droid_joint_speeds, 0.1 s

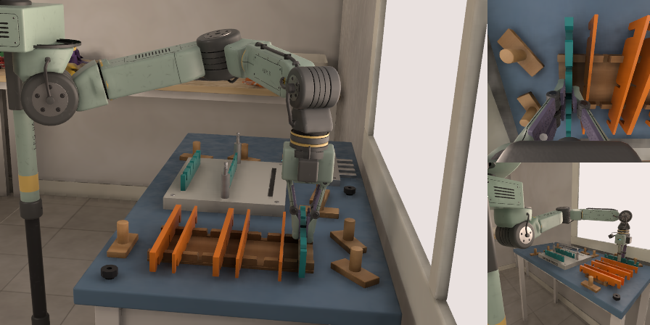R joints -22 104 93 87 -104 -88 25, 751 -208 54, 0 0 -100, -100 -1 0, 9. Torso joints 604. Base. Camera 728 -1208 468, -8 95 -29, 99 9 4

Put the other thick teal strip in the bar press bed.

[-0.31, 0.12, -0.22, 0.16, -0.11, -0.18, 0.10, 1.00, -0.002, 0.000, 0.000, 0.00]
